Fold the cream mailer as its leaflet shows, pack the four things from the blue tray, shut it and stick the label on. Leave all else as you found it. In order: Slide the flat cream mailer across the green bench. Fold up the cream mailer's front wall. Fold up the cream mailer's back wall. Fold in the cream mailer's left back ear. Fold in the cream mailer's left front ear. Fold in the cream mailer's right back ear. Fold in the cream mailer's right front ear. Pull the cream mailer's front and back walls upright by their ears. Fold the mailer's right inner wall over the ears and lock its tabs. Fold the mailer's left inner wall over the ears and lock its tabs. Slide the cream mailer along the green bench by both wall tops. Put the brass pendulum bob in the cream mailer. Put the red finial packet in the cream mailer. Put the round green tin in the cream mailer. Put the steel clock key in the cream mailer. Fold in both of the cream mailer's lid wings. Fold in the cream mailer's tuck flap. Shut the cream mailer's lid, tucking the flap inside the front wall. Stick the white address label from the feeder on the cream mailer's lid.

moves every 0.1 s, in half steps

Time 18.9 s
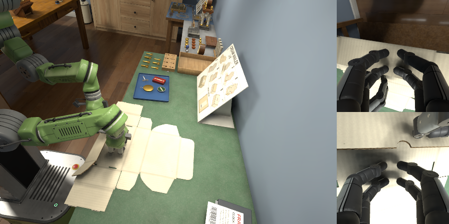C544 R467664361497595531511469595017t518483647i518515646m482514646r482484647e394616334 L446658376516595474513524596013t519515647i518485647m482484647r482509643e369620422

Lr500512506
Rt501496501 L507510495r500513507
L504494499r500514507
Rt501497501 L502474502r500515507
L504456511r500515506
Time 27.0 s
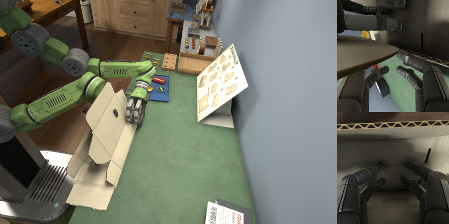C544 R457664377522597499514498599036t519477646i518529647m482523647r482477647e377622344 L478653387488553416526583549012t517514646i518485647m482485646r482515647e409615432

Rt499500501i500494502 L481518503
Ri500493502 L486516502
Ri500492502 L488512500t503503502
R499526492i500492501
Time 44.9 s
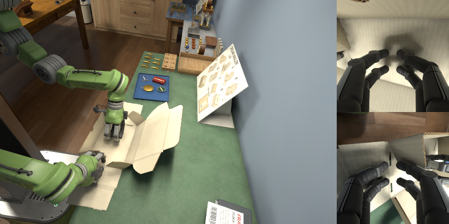C544 R452662337508579561511438578013t518485647i518514646m482515646r482485646e373619321 L460664370496595470513530594012t519514646i518485647m482485647r482515646e391615415

R505500543477500502500
R493502541459502505500
R486502536448502505500i500502501
R481502529452500506500
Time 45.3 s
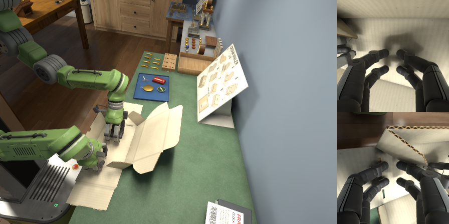C544 R450663345505594535513465593014t518485647i518515647m482515646r482485646e371619326 L460664370496595470513531594012t519514646i518485647m482485647r482515646e391615415

R484502522465500504500 Lr500506503
R492502511483500503500 Lt499512504
Re491462503
Lr500507503
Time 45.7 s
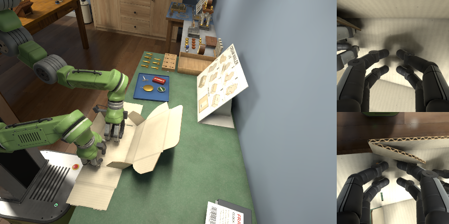C544 R448663346504597524514476596014t518485647i518515647m482515646r482485646e371618329 L460664370497595470513531594012t519513646i518485647m482485647r482515647e391615415

R500500500500500500500
R506490499498500500500t500495500i500506500m500505500r500495500
R522466500492500501500i500508500m500506500
R533444497487498504500m500504500
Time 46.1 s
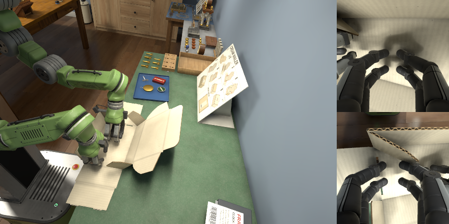C544 R451658346503598520514480597024t518480647i518521647m482519646r482481646e373617330 L460664370497595470513531594012t519513646i518485647m482485647r482515647e391615415

R534430492487498508500t500496500i500507500m500505500r500495500 Lt499513504
R533424483486498512500i500503500
R537422476487494516500i500500499
R543438471493488517500i500498500r500499500
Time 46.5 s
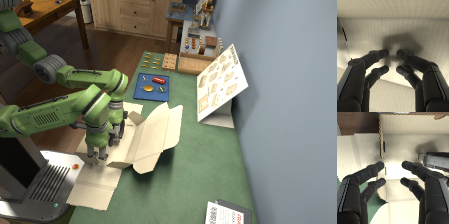C544 R458643342493599511511490599031t518477647i518524646m482523647r482477646e387603331 L460664370497595469513531594012t519513646i518485647m482485647r482515647e391615415

R552468468499480516500
R556492469506476515500
R558502469510474514500
R549516476509478510500
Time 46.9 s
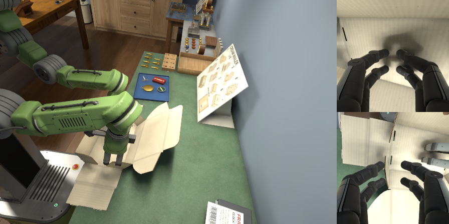C544 R470640335479597513495486599030t518477647i518523647m482523647r482477646e405591328 L460664370497595470513531594012t519513646i518485647m482485647r482515647e391615415

R527536486505486505500
R505552495 Lr500508502
R496558499500498498500
R492558501
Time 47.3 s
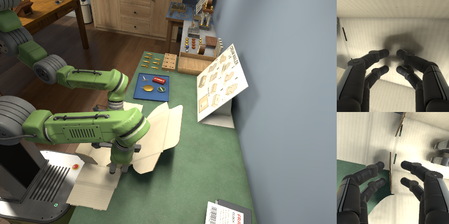C544 R471651333477596513491484598030t518477647i518523647m482523647r482477646e409595327 L460664370497595470513531594012t519514646i518485647m482485647r482515647e391615415

R491558503
R493548503t500506500i500494500m500495500r500505500
R498524502
Rt500506500i500494500m500495500r500505500
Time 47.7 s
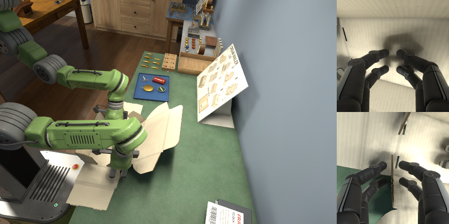C544 R470659334477596513491484598020t518482647i518518647m482519647r482481646e408601327 L460664370496595470513531594012t519514646i518485647m482485647r482515646e391615415

R500500500500500500500t500506500i500494500m500495500r500505500
Rt500506500i500494500m500495500r500505500
Rt500506500i500494500m500495500r500505500
Rt500506500i500494500m500495500r500505500 Lr500507503
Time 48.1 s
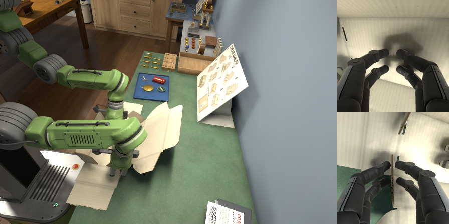C544 R470659334477596513491484598005t518490647i518511647m482514647r482486647e408601327 L460664370496595470513531594012t519514646i518485647m482485647r482515646e391615415

Rt500506500i500494500m500495500r500505500
Rt500505500i500494500m500495500r500505500
Rt500501499i500499499m500495500r500505500
Rm500495500r500505500
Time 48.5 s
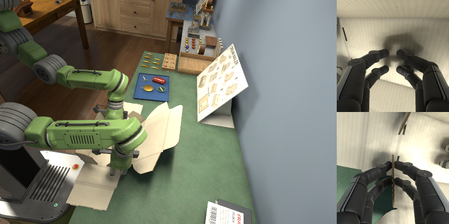C544 R470659334477596513491484598001t518492647i518509648m482509647r482492647e408601327 L460664370496595470513531594012t519514646i518485647m482485647r482515647e391615415

Rt500504498i500494498m500498499r500502499
Rt500509497i500487496m500492496r500508496
Rt500513495i500482493m500486493r500514493
R495502503497502493500t500514494i500481491m500484492r500516492 Lt499514503
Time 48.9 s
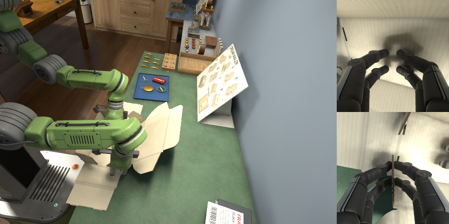C544 R470659334478597513491485598000t518494647i518508648m482507646r482493646e408601327 L460664370496595470513531594012t519514646i518485647m482485647r482515647e391615415

R489504506491510478500i500481490
R482506509488516463500
R480508511485518457500 Lt499513504
R480512513485520455500
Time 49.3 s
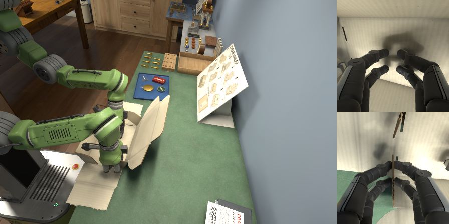C544 R467660335505600504500496600000t518494647i518508647m482507646r482493646e392613330 L460664370497595469513531594013t518515645i518485647m482485647r482515646e391615415

R480514513487520455500
R482514511491518458500 Lt499512504
R487512508494516464500
R491512507496512475500
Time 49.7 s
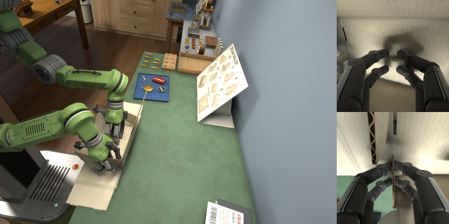C544 R465662337534594496513500599000t518494647i518507647m482507646r482493646e372624331 L460664370497595469513531594013t518515645i518485647m482485647r482515646e391615415

R495512505 Lr500508503
R498514502 Lt499511505
R498516502
R498518502
Lt500511504
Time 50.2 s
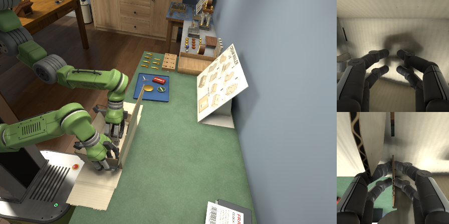C544 R465663337537593495514500599000t518494647i518507647m482507646r482493646e369626331 L460664370496595470513531594013t518514646i518485647m482485647r482515647e391615415

Lr500507502
Re484470499
Re484470499
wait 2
L494484511500498500500t500516503i500495500m500496500r500512502
L492446523502498498500t500522502i500491500m500491499r500518501
L498424538508498489500t501513500r500509499
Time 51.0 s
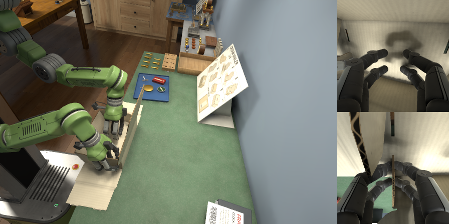C544 R465663337536593495514500599000t518494647i518507647m482507646r482493646e369626331 L459659372497595470513530595032t518529649i518481647m482481647r482526649e390613416

L499424553517498483500t500497498m500495500r500500498
L502434563523498484500t500491498r500495498
R498518502500500500500 L504444570526498488500r500496499
L507468580529500497500t500496499
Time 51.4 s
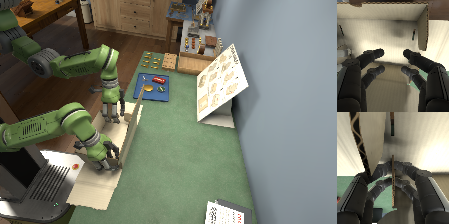C544 R465663337537593495514500599000t518494647i518507647m482507646r482493646e369626331 L460644385509598485514514598033t518526647i518476647m482476647r482525646e386610417

L506490582531500507500
L505500554521500508500r500499500
hold
L499500504
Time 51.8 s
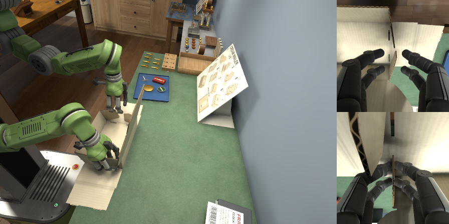C544 R465663337536593495514500599000t518494647i518507647m482507646r482493646e369626331 L461643397506600499514501599031t518524646i518476647m482476647r482524646e388607418

hold
L500504502502496500500
L503524507500482500500
L505544509500472502500
